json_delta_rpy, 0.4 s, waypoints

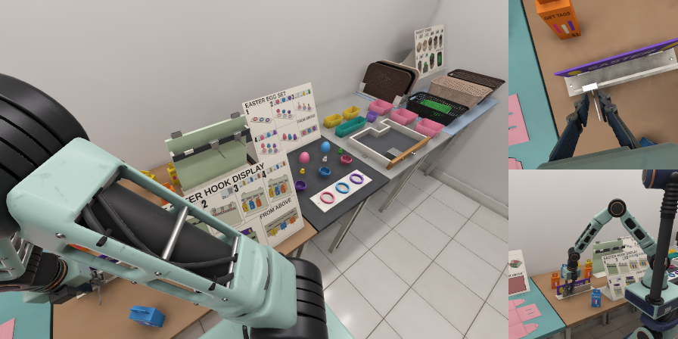R 400 357 57, 24 0 -97, 0 -100 0, 22. Base. Camera -12 89 694, 60 -40 -70, -55 -83 0

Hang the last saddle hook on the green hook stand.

{"arm": {"position": {"x": 4.1, "y": -0.2, "z": -21.6}, "rotation": {"roll": 0.1, "pitch": -0.1, "yaw": 0.0}}, "base": {"forward": 0.1, "left": 0.2, "turn_left": 0.0}}
